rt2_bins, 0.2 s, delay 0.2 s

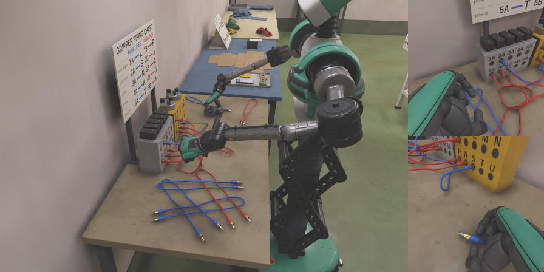R 457 -318 1, -28 43 -86, 84 54 0, 10, tips 17 29 106, 18 65 108, 6 43 74, -10 40 66, -21 39 60. L 433 322 180, -1 -50 -87, -100 3 -1, 13, tips 18 -27 106, 17 -67 108, 6 -43 74, -10 -40 66, -22 -39 59. Base. Camera 240 1204 818, 15 -84 -53, -98 -18 0

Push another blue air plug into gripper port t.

0 128 128 128 128 128 128 250 128 129 128 128 126 128 128 128 128 128 128 128 128 128 128 128 128 128 128 128 128 219 128 128 128 128 128 128 128 128 128 128 128 128 128 128 128 128 128 128
